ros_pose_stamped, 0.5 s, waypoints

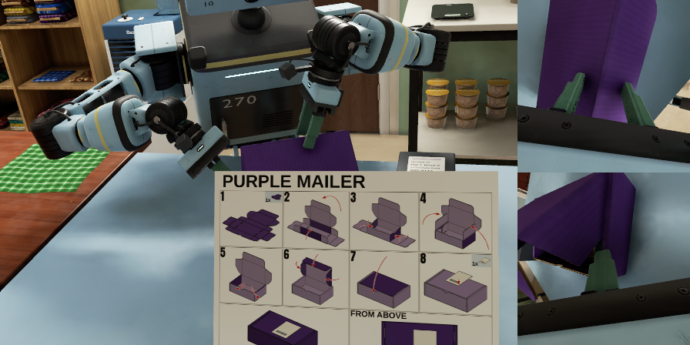R 540 -120 88, 43 57 -70, 29 -82 -50, 0. L 549 35 180, -3 -34 -94, -100 0 3, 53. Base. Camera 1641 -195 695, -88 10 -47, 17 98 -10
right_pose: {position: {x: 0.5396, y: -0.1203, z: 0.0879}, orientation: {x: -0.919, y: -0.074, z: -0.255, w: 0.292}}
right_gripper: {position: 0.0000}
left_pose: {position: {x: 0.5491, y: 0.0345, z: 0.1797}, orientation: {x: 0.697, y: -0.696, z: 0.111, w: 0.132}}
left_gripper: {position: 0.0534}
base: {forward: 0.0000, left: 0.0000, turn_left: 0.000}

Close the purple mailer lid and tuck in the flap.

right_pose: {position: {x: 0.5399, y: -0.1201, z: 0.0758}, orientation: {x: -0.923, y: -0.073, z: -0.247, w: 0.286}}
right_gripper: {position: 0.0001}
left_pose: {position: {x: 0.5487, y: 0.0371, z: 0.1618}, orientation: {x: 0.661, y: -0.708, z: 0.248, w: -0.011}}
left_gripper: {position: 0.0456}
base: {forward: -0.0001, left: 0.0003, turn_left: 0.000}
